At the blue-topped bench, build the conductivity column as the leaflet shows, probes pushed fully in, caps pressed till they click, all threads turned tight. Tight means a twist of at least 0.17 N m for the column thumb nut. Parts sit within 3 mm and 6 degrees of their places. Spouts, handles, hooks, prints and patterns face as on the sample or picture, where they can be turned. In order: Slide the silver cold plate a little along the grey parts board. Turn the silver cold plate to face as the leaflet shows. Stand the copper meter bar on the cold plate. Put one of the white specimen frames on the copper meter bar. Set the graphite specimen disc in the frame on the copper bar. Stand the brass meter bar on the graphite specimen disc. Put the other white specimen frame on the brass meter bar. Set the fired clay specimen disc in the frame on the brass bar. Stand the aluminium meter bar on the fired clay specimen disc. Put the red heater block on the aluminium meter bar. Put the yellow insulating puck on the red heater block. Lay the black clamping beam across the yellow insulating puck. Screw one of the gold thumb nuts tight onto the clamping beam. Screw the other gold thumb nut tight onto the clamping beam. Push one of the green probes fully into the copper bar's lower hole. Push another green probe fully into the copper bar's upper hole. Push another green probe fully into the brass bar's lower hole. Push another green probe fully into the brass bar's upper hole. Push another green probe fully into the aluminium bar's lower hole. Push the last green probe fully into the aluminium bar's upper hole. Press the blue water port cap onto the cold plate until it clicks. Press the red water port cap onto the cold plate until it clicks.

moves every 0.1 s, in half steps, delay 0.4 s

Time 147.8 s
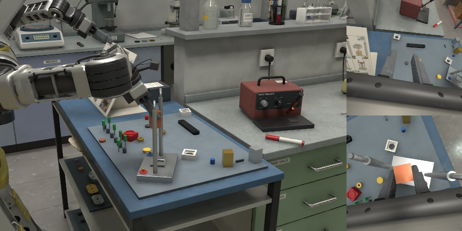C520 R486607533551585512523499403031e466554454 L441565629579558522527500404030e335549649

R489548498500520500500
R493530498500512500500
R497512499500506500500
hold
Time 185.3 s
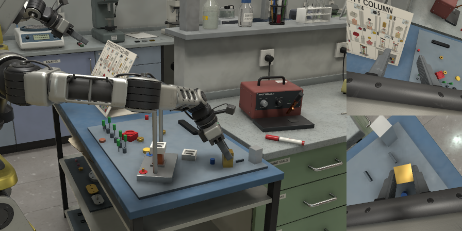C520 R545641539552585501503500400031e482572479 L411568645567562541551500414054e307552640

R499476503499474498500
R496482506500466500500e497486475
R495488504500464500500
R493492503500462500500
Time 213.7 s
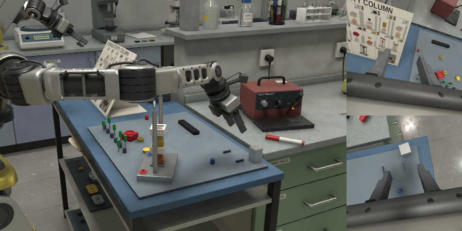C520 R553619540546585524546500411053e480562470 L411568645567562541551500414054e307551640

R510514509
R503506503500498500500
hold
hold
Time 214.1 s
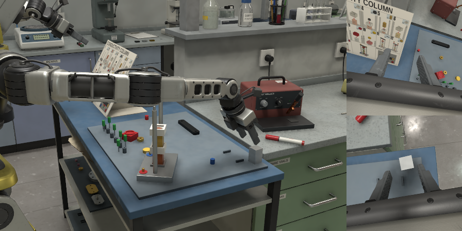C520 R563629544545585528553500415053e482570484 L411569645567562541551500414054e307551640

hold
hold
R498500501
hold
R498500501
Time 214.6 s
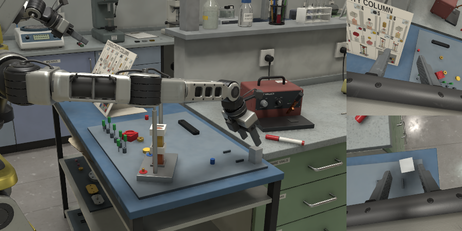C520 R564631545544585528554500416053e482571487 L411568645567562541551500414054e307551640

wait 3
R506506500
R511514500
R515522501500502500500
R518526502
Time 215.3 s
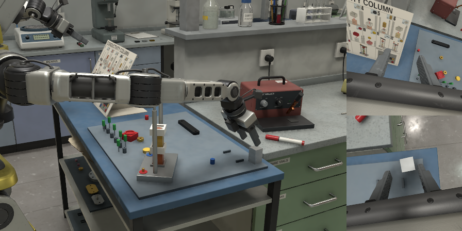C520 R563631545544585528554500416053e482571487 L411568645567562541551500414054e307551640

R516528503
R510526505
R508524505
R506522504
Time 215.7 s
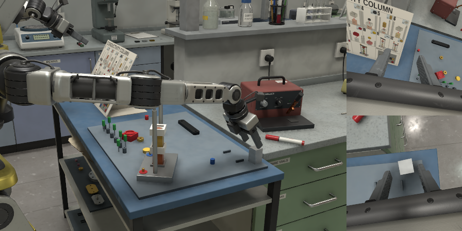C520 R565633545545585528553500415053e482573490 L411568645567562541551500414054e307551640

R505516502
R503510501
hold
hold
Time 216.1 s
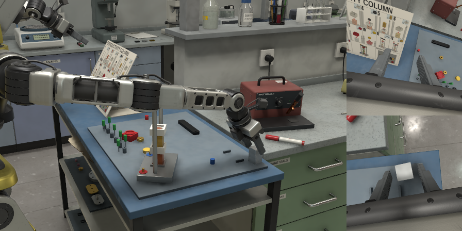C520 R568639546545585528553500415053e481578497 L411568645567562541551500414054e307551640

R500500500499500498472
hold
R502500499500500500500
hold
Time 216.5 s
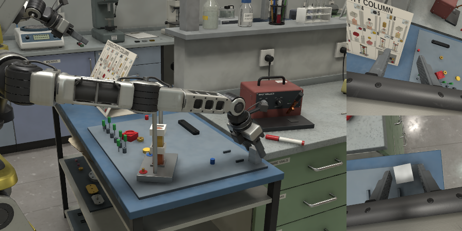C520 R569641546545585528553500415053e481579499 L411568645567562541551500414054e307551640

hold
R498500501500500500492
hold
hold
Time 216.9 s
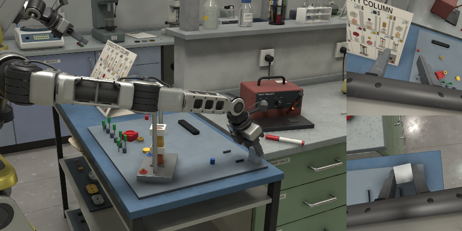C520 R569642546545585528553500415030e481579499 L411568645567562541551500414054e307551640

R500494500
R500488500
R492478496500498500500
R482474492500496500500
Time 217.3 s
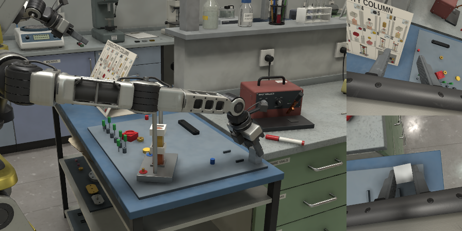C520 R569642546545585528553500415031e481579499 L411568645567562541551500414054e307551640

R463474482500494500500
R443478474500494500500
R424484468500492500500
R412492464501492502500
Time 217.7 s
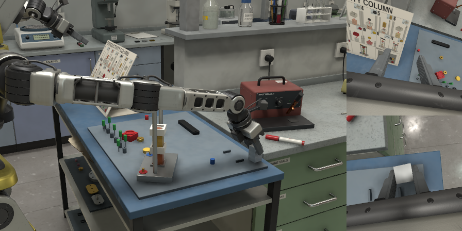C520 R568639546545585528553500416031e481578497 L411569645567562541551500414054e307551640

R407496462501494502500
R409498463501494502500
R417498467
R429498471500496500500
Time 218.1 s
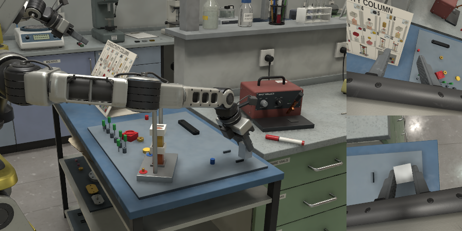C520 R557635541544585530557499418031e481571477 L412568645567562540551500414054e307551640

R450498480500496500500
R470498488
R485498495
hold
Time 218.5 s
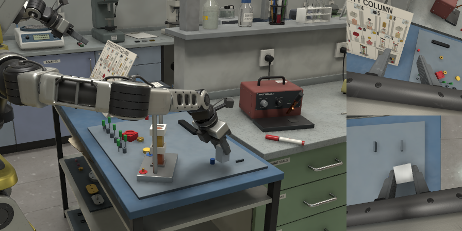C520 R538634533542585532561500420031e476569458 L411568645567562540551500414054e307551640

R500500500
hold
hold
hold
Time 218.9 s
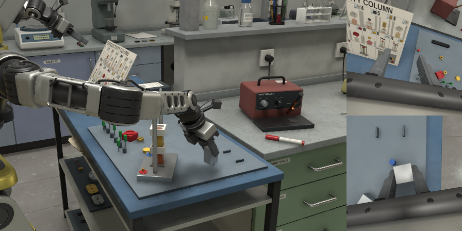C520 R530634530542585533562500421031e472569452 L411568645567562541551500414054e307551640

R500506500
R500512500
R500522500e507498506
R500528500
R500526500
R499522498500498500500
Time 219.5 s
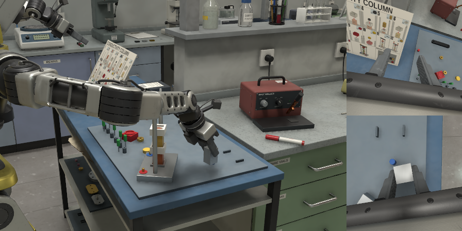C520 R530634530542585533562500421031e472569452 L411568645567562541551500414054e307551640

R500512500
R500506500
hold
hold
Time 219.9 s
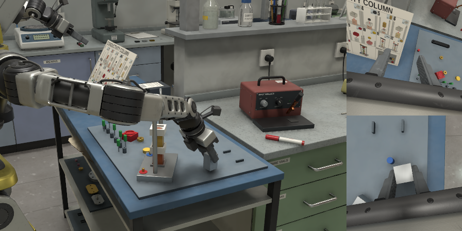C520 R530640530542585533562500422031e473569453 L411568645567562541551500414054e307551640

R500500500500500500510
hold
hold
hold
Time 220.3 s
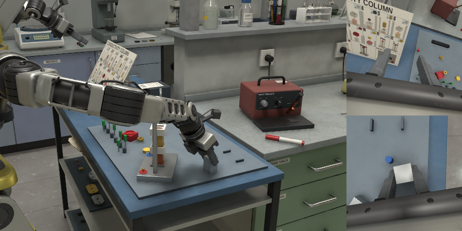C520 R530642530542585533563500422031e473570454 L411568645567562541551500414054e307551640

R497498499
R497494499
R496482495
R493470494
R491464493496502506500
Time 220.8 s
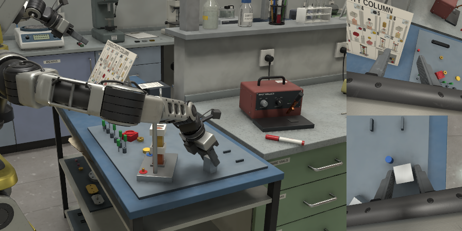C520 R530642530542585533563500422041e473570454 L411568645567562541551500414054e307551640

R488464492491502510500
R492470495489500515500
R495484498484500521500
R500494500481500524500
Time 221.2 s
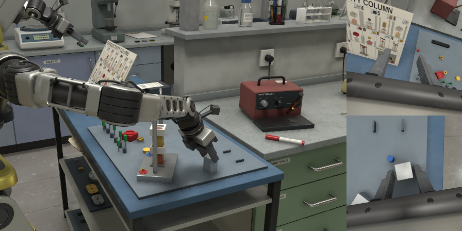C520 R529637529541585533562500422041e472569452 L411568645567562541551500414054e307551640

R501498502479500525500
R503500503479498525512
R506500504480498527500
R506500504479500525500
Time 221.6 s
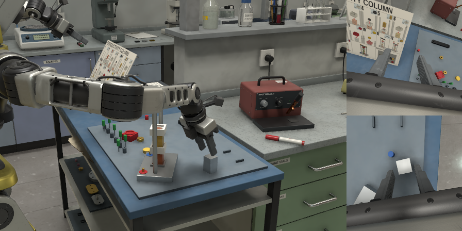C520 R527632528530592524562500421041e473567454 L411568645567562541551500414054e307551640

R507500506482500522500e517488564
R506500504487500516500e513492553
R505498502491502510500
R502500499494502507500
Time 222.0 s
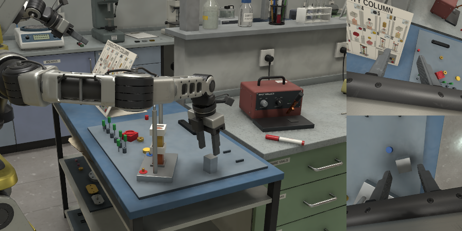C520 R528632529511599509563500422053e478566465 L411568645567562541551500414054e307551640

hold
hold
R500508500
R500520500
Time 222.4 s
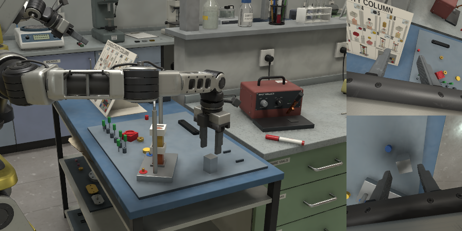C520 R529632530501600500562500422053e481564476 L411569645567562541551500414054e307551640

R500534500500498500500
R500542500
R500538500
R500530500
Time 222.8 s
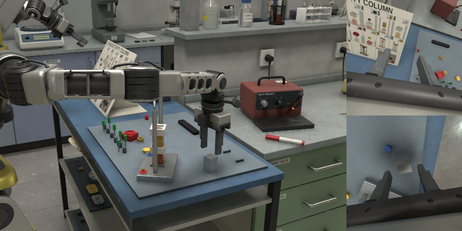C520 R529633529500600500562500422053e481565477 L411568645567562541551500414054e307551640

R503520501502500499500
R500512500
R500504500
R500502500
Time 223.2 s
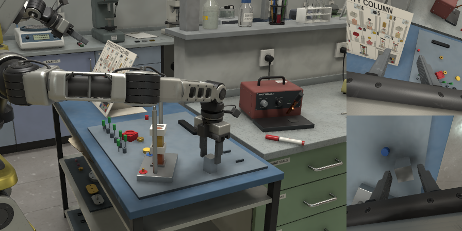C520 R529641530500600500563500422053e482568478 L411568645567562541551500414054e307551640

R500500500500500500472
R500500500
hold
hold
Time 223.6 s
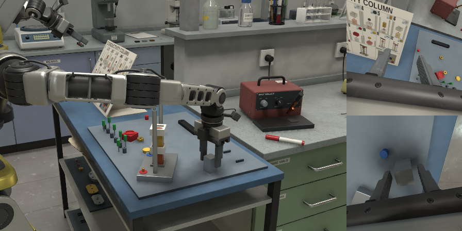C520 R529643530500600500563500422053e482569479 L411568645567562541551500414054e307551640

hold
R500500500500500500492
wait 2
R500494500
R500488500
R497474499500496500500
R492460496500492500500
R482444492500486500500
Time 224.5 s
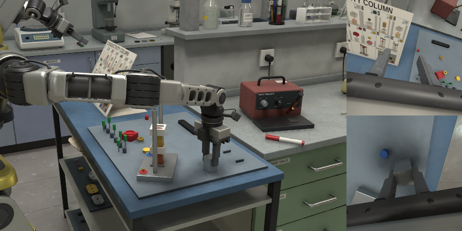C520 R529643530500600500563500422030e482569479 L411568645567562541551500414054e307551640

R472434489500478500500
R463426486500470500500
R455424487498466501500
R446424488498466501500
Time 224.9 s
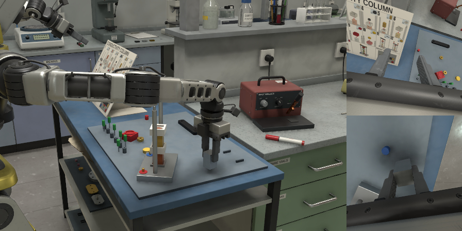C520 R529638529500600500565500424030e481567477 L411569645567562541551500414054e307551640

R439428491499466503500
R434432495501466502500
R430438496500466500500e484478470
R425448498498466501500e486482475
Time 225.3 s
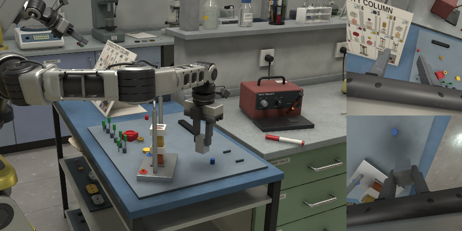C520 R521623526501600500579500439030e479562468 L411568645567562541551500414054e307551640

R422458501499466503500
R428470501501468502500
R436480500501472502500
R452490499501482502500
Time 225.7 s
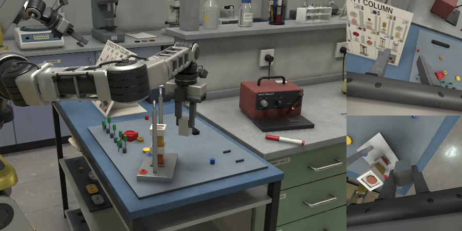C520 R507608525501600500592499461030e476558460 L412569645567562541551500414054e307551640

R470496500500488500500
hold
R496500501
hold
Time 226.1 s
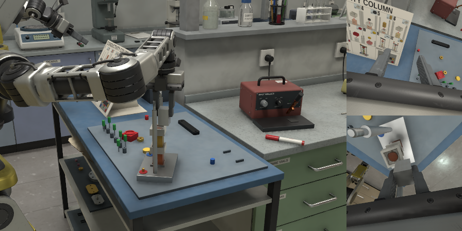C520 R492601525501600500599499483030e474557456 L411568645567562541551500414054e307551640

R500500500
hold
hold
hold
R502498499
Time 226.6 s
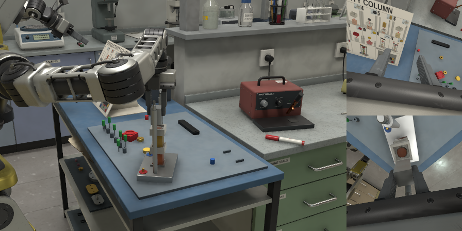C520 R488601525501600500599499489030e473557455 L411568645567562541551500414054e307551640

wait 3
R500502506
R501506515
R500510523501500502500
R502514529
R502516523
R501516515
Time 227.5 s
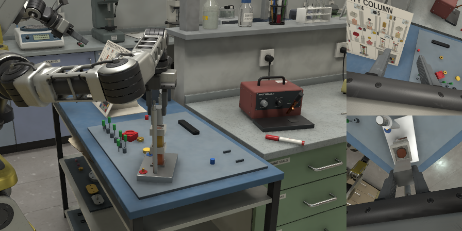C520 R488601525501600500599499488030e473557455 L411568645567562541551500414054e307551640

R500516504
R498516501
R500512500
R501506502
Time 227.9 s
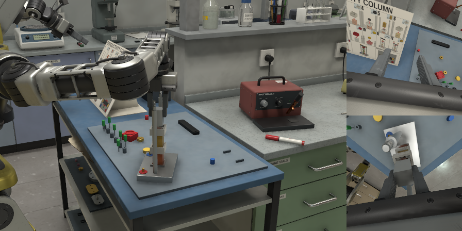C520 R489604531500600500599500488030e475556460 L411569645567562541551500414054e307551640

R500502500
hold
hold
hold
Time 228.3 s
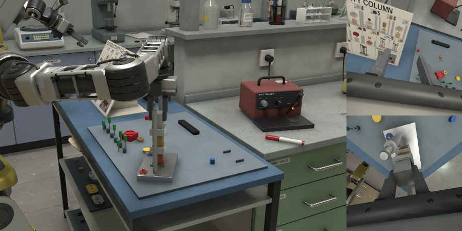C520 R489607531500600500599500488030e476557460 L411568645567562541551500414054e307551640

R500500500500500500511
hold
hold
hold
R500498500
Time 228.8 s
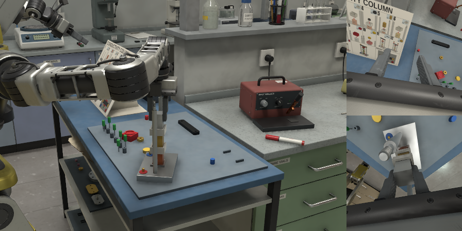C520 R489608531500600500599500488030e476557460 L411568645567562541551500414054e307551640

R500492500
R498482494
R495474487
R486464490504504499500
R474458503506510498500
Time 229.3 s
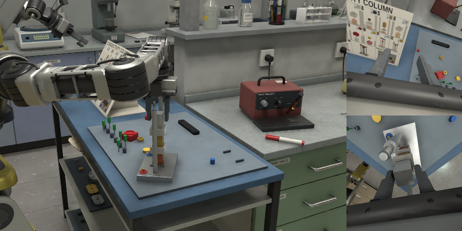C520 R489607531500600500599500488041e476557460 L411568645567562541551500414054e307551640

R462460529510516498500
R449466557514518497500e506474521
R441476577519520495500e509470535
R439490589523520493500
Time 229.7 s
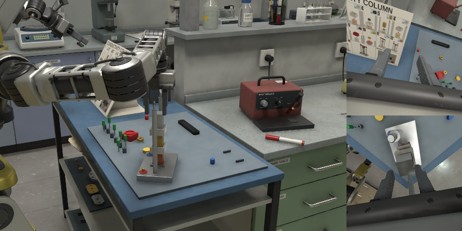C520 R487601529500600502599500486041e475557458 L411568645567562541551500414054e307551640

R441508593523520493523
R444524591523520493500
R450538589524518491500
R456550587522518492500e512496572
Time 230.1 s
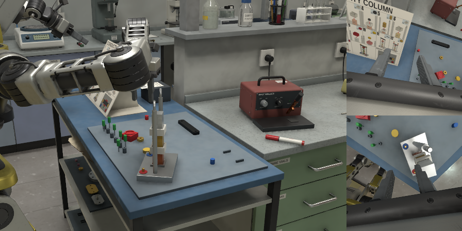C520 R475594542505599514596499473041e476552462 L411568645567562541551500414054e307551640

R461562583521518492500
R467570576518518491500
R476580569516516492500
R485588563514514493500
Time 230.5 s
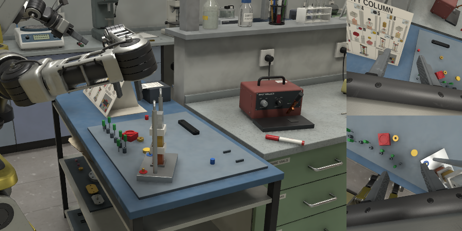C520 R464600562514595529591499459064e479550475 L411569645567562541551500414054e307551640

R492588554514510493500
R498582546512506491500e498546556
R503566531508504493500
R505544519505502496500
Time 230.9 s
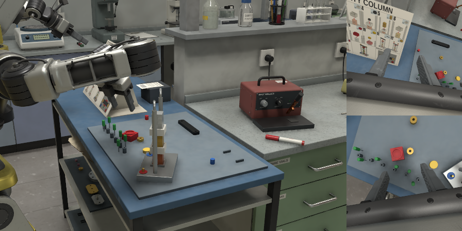C520 R457616577523590538586500448064e481552494 L411568645567562541551500414054e307551640

R503524509504500499500
R501510504
hold
hold
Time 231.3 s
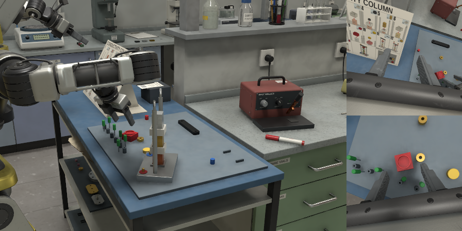C520 R456631586529586543583500445064e480562506 L411568645567562541551500414054e307551640

R503508503
R506518504
R507530508
R507540512
R507540512
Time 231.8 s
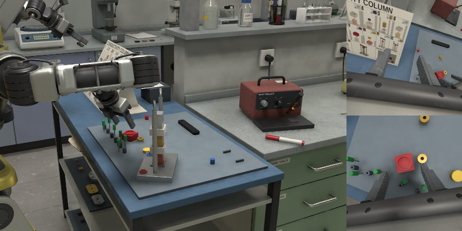C520 R456634587529585544583500445064e480564507 L411568645567562541551500414054e307551640

R507532508e496512512
R505520507e498504507
R501510504
R501506502
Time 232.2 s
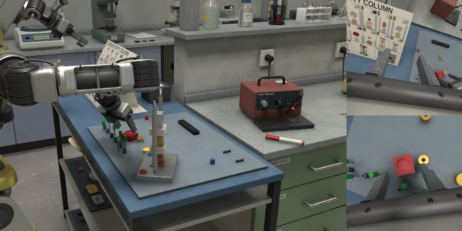C520 R458639589529585544583500445064e480568509 L411568645567562541551500414054e307551640

hold
hold
R500500500501500497475
hold
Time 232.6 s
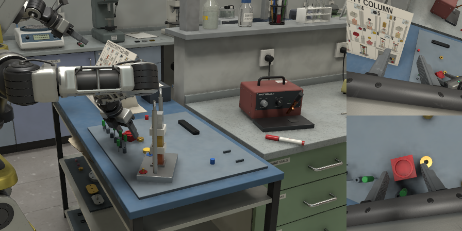C520 R459644590529585544583500445064e479570510 L411569645567562541551500414054e307551640

R499500498500500500500
hold
hold
R500500500500500500494
